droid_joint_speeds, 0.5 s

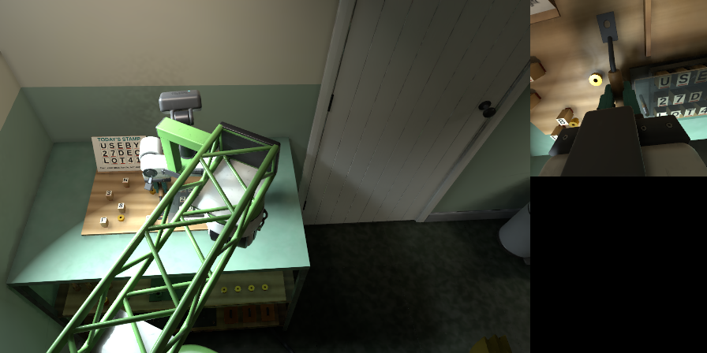R joints -11 60 -94 112 60 -97 94, 544 426 61, 0 0 -100, 48 -88 0, 19. Torso joints 499. Base. Camera -98 -224 1266, 57 21 -79, 41 -91 6

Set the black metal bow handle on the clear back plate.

[-0.01, 0.07, 0.10, 0.08, 0.11, -0.09, -0.01, 1.00, 0.000, 0.000, 0.000, 0.000]
